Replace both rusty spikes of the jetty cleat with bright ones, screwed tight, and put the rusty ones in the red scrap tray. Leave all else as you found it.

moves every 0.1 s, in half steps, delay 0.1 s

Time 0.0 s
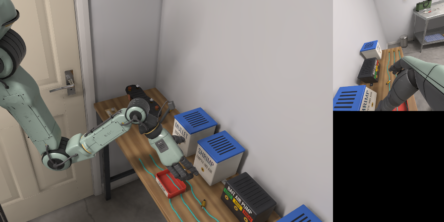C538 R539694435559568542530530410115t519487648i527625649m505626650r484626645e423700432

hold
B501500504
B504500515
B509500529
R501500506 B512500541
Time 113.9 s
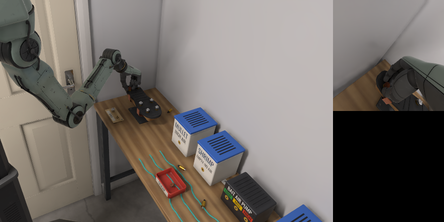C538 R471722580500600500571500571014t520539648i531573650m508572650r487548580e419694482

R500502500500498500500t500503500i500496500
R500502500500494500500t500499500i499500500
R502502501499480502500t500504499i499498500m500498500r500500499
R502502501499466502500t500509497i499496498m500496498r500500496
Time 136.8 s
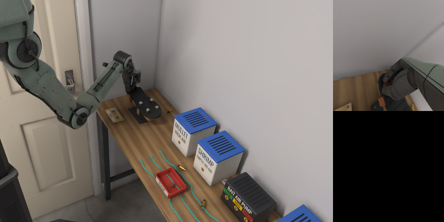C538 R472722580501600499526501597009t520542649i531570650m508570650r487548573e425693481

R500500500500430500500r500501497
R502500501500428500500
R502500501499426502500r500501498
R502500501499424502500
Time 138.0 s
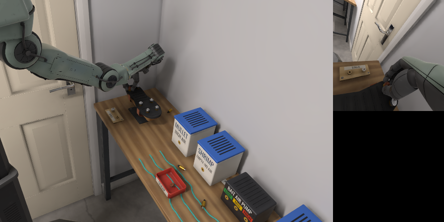C538 R472722580499600500404499528009t521542649i531570649m508570650r487552567e451662508

hold
hold
Rt499511497i499496499m499495498
R500500500500502500500t500503499i500499500m500498499
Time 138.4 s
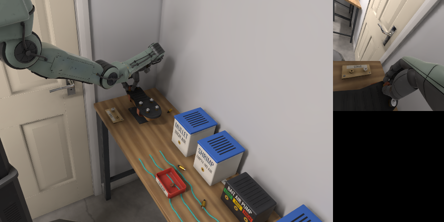C538 R472722580500600500403500525009t521542649i531570649m508570650r487552567e452661509

R500500500500506500500t500499500i500501500m500501500
R497500500500512500500
R500500500500524500500t500499500i500501500m500501500
R500500500500536500500i500501500m500501500
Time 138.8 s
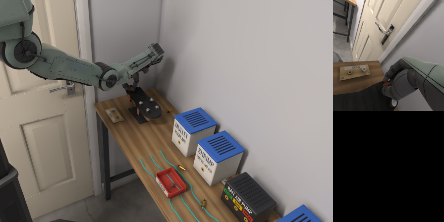C538 R472722581500600500405500532013t520539650i531571650m508571650r487552567e451663508

R500500497500550500500t500497500i500504500m500504500
R500500497500564500500t500494499i500507500m500506500r500498504
R498500499501570498500t500495499r500498506
R498500499501572498500t499498499i499503500r500499508
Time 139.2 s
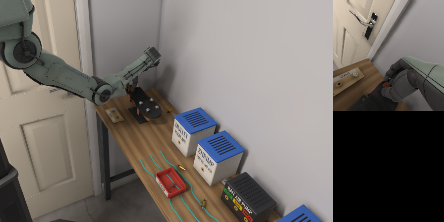C538 R472722580500600500427500569021t520536649i531576650m508576650r487551569e446675499

R498500499500574500500i499500500m500500499r500499507
R499498502500574500500r500499506
R499498502500574500500t500501500r500499504
R498498499501572498500
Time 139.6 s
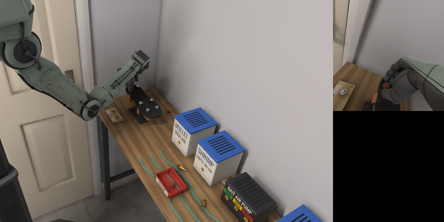C538 R472722580500600499476500597023t520535648i531577650m508577650r487549578e436687487

R498498499501570498500
R497498500500570500500
R499498502498568499500r500500501
R499498502498568499500
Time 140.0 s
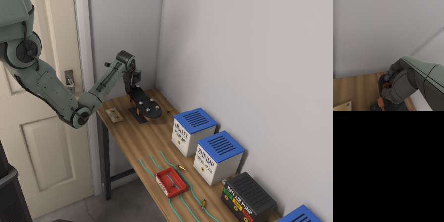C538 R471721580499600500530500595022t520535648i531577650m508577649r487549579e426693481

R499498502498562499500
R499498502500546497500
R499500502500530497500
R500502500498518499500
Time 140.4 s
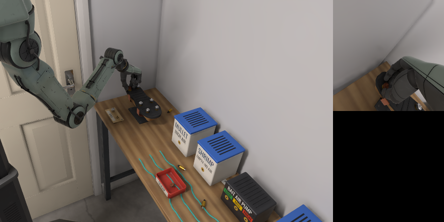C538 R472720580500600501564500577022t520535648i531577650m508577649r487549580e420694482

hold
R500500500500502500500
hold
hold
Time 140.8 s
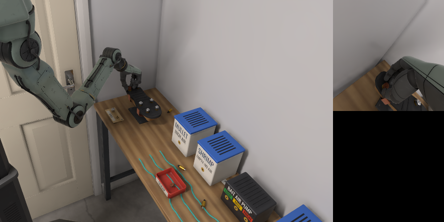C538 R472720580500600501571499571022t520535648i531577650m508577649r487549580e420694482

R500504500t500502500i500498500m500498500
R500508500t500504500i500496500m500496500
R500508500m500496500
R500506500t500504500i500496500m500496500
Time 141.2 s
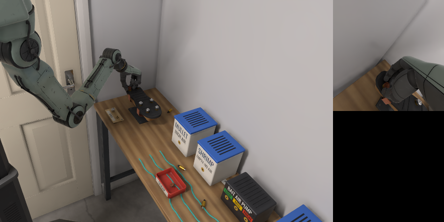C538 R471722580500600500571500571017t520538648i531575650m508574650r487549580e419694482

Rt500504500i500496500m500496500
R500502500500498500500i500496500m500499500
R500502500499496502500t500499500i500496500m500501500
R500500500499494502500t500503499i500499499m500498499
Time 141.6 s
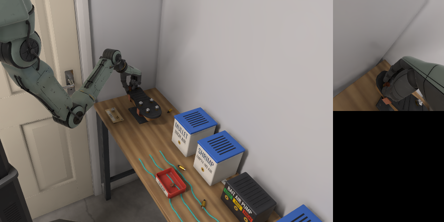C538 R471722580500600500570500572012t520540649i531571650m508572650r487549580e419694482

R500500500500482500500t500508498i499497499m500495499r500500497
R500502500500466500500t501511497m500495498r500500496
R500500500500450500500i499497499
R500500500500438500500t500510497i499495498m500495498r500500497
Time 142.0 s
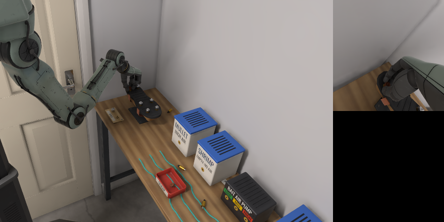C538 R472722580500600500559500581010t520541649i530571650m508571650r487549577e421694481

R502500501502434501500t500511497i499494498r500500497
R502500501502432501500t500513496m499494498r500500497
R500500500500430500500r500500497
R502500501500428500500r500501497
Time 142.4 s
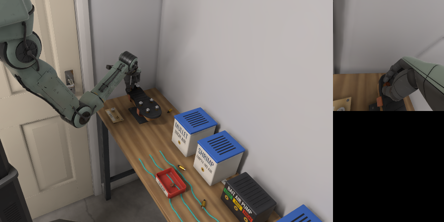C538 R472722580500600500513500599010t521541648i530570650m508570649r487549574e427692482

R502500501499428502500t499513496r500501497
R502500501499426502500
R502500501499424502500r500501497
R502500501500424500500
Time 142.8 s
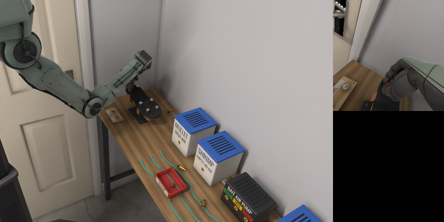C538 R472722580500600500451500587009t521542648i530570650m507570649r487550570e438685489

R500500503500426500500
R500500503499430502500r499501499
R500500503497436500500
R500500503498446499500
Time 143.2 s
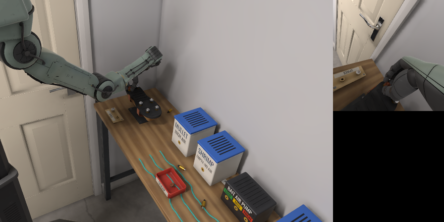C538 R472722580500600501412499548009t521542648i530570650m507570649r486551568e448672501

R499500502498460499500
R499500502498480499500
Rt498513496
hold
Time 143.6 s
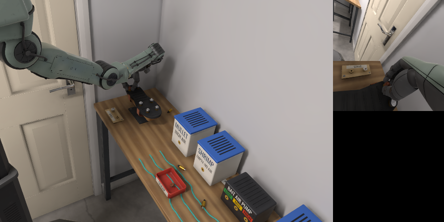C538 R472722580500600500403500526009t521542648i530570650m507570649r486552568e452662509

R499500502
Rt498509498i499496499m500496499
Rt499503500i500499500m500499500
R499500502500502500500t500499500i500501500m500501500
R499502502500506500500
R499502502500514500500t500499499m500501499
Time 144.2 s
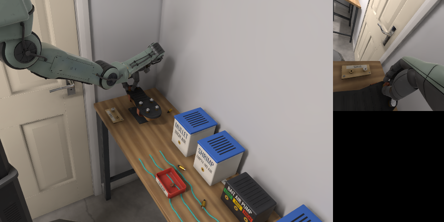C538 R472722580500600500403500526011t521541649i531571650m507570650r486552568e451662509

R500500500498526499500i500501500m500502500
R500500500498536499500t500498500i500504500m500504500
R500500497500550500500t500497500i500505500
R500502497500564500500t500497500i500504500m500503500
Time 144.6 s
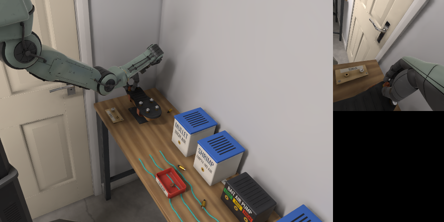C538 R472722581500600500410500544015t521538649i531573650m507573649r486552568e449668504

R500502497500572500500i500501500m500502500r500499502
R498500499502574501500t499499500r500499506
R498500499501574498500i500501500
R497498500501574498500i500501500m501501500r501499507
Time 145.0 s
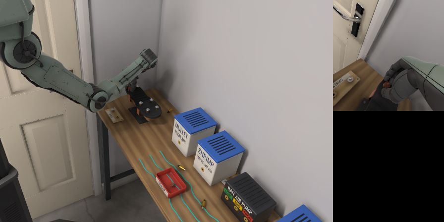C538 R472722580500600500445500583021t521536649i531576650m507576649r486551570e441682492

R497498500500574500500t499500500r501499506
R498498499500572500500r501498505
R498498499501570498500r500499503
R499498502498568499500r500499502
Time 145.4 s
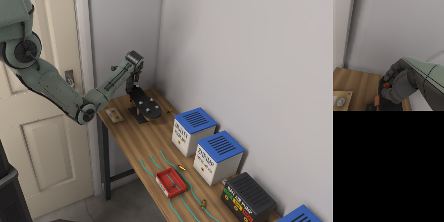C538 R472721580499600500499500600022t520535649i531577650m508577649r487549578e430691483

R499498502498566499500
R499498502500568497500
R499498502498560499500
R499498502500544500500
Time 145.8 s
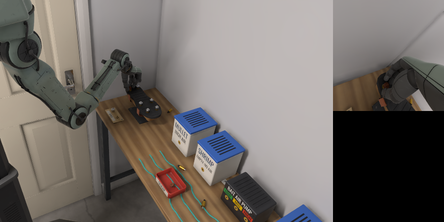C538 R472721580500600500544500590022t520535649i531577650m508577649r487548580e422694481

R500500500498530499500
R500502500498518499500
R500502500
hold
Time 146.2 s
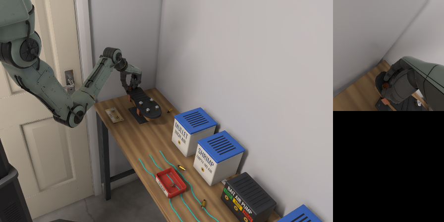C538 R472720580500600500570500571022t520535649i531577650m508577649r487548580e420694483

R498500499500500500500
R500500500
hold
R500502500t500503500i500497500m500497500
R500504500t500505500i500495500m500496500
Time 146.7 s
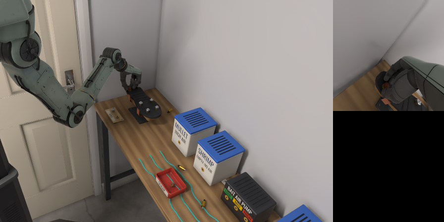C538 R472721580500600500571500571022t520535649i531577650m508577649r487548580e420694482

R498506499m500496500
R498506499t500504500i500495500m500496500
R500504500t500504500i500495500m500495500
R500502500500498500500t500504500i500499500m500501500
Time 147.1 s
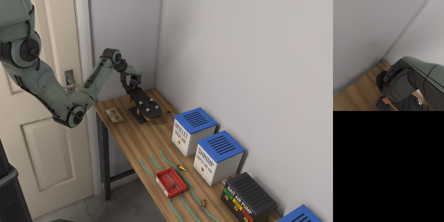C538 R471722580500600500571500571013t520540649i531572650m508573650r487548580e419694482

Rt500504499i500499499m500499499r500500499
R500502500500496500500t501509497i499497498m499496498r500500497
R500502500500488500500t501511496i499494498m499494498r500500496
R500500500500476500500
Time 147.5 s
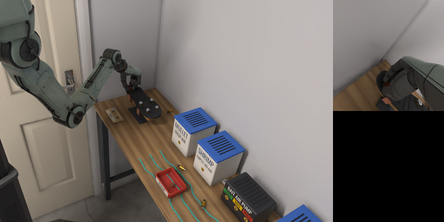C538 R471722580500600500570500572012t520541649i531572650m508573650r487548579e419694482

R502500501500460500500m500495498r500500496
R502500501500446500500t500511497i499494498m500495498
R502500501500436500500t500513496i499494498m500494498r500500497
R502500501500432500500r500501497
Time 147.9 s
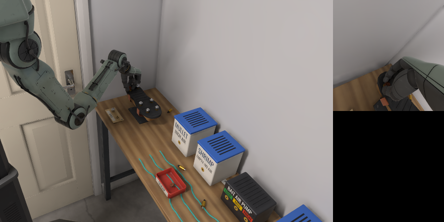C538 R471722580500600500551500586009t521542648i531570650m508571649r487548574e422694481

R500500500500432503500m500495498r500501497
R502500501500430503500r500501497
R502500501500428500500
R500500500500426500500t499513496r500501498
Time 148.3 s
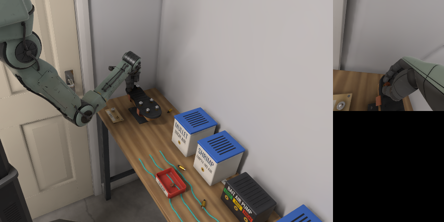C538 R472722580500600500494500600009t521542648i531569649m508570649r487549570e431690484

R500500503499424502500
R500500503499424502500
R500500503500424500500r499502499
R500500503500428500500
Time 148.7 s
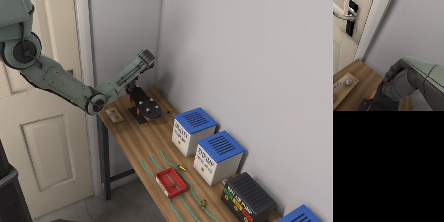C538 R472722580500600500440500580009t521542648i531569649m508570649r487550568e442681493

R500500503499432502500
R499500502497440500500
R498500503498452499500
R498500503500468500500
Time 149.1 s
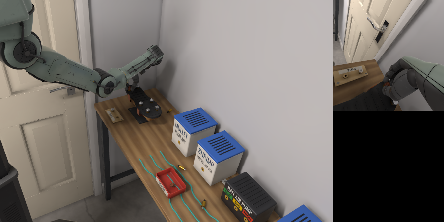C538 R472722580500600500408500539009t520542648i531569649m508570649r486552568e450667505

hold
R497500500498498499500
hold
hold
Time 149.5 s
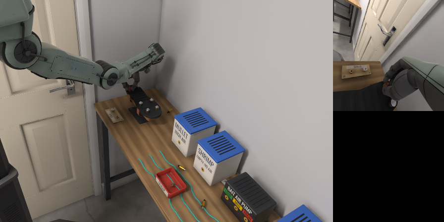C538 R472722580499600500403499525009t521542648i531569649m508570649r486552568e452661509

Rt499507498i499498499m500498499
Rt500501500i500499500m500500501
R499500502498506499500t500499500i500501500m500501500
R499500502498514499500
R497502500500524500500t500499500i500501500m500501500
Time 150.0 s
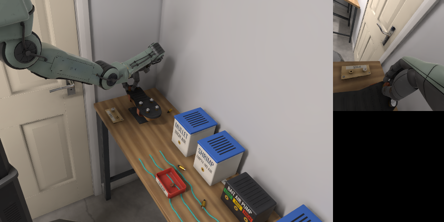C538 R472722580500600500404500528012t521540649i531570650m508571650r486552568e451662509

R500502500501536498500i500502500m500502500
R500502497500552500500t500497499i500504500m500504500
R498502499500564500500
R498500499500570500500
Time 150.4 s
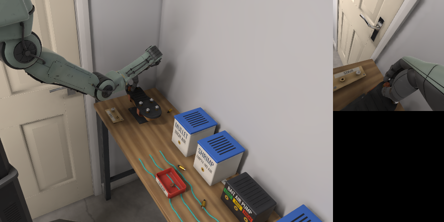C538 R472722580500600500419500558017t521538649i531573649m508574649r486552568e448671502

R498500499500572500500t499499500i500502500m500501500r500498505
R498502499500574500500m500501500r500499506
R498502499501574498500r500499506
R498500499501574498500i500501500r501499506
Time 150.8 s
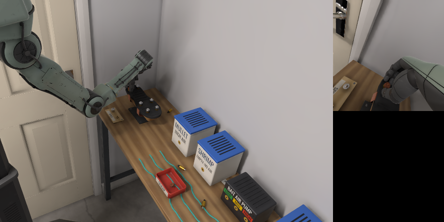C538 R472722580500600500463500593021t520536648i531576649m508576649r486551572e438684490

R498498499500572500500r501498505
R499498502500570500500m501501500r501498505
R499498502498568499500r500499503
R499498502498568499500
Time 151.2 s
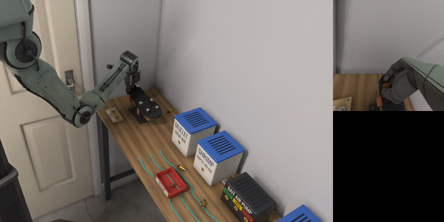C538 R472722580499600500517500598021t520536648i531576649m508576649r487548579e428692482

R499498502500568497500
R497498500500562497500
R497498500498546499500
R500500500498532499500
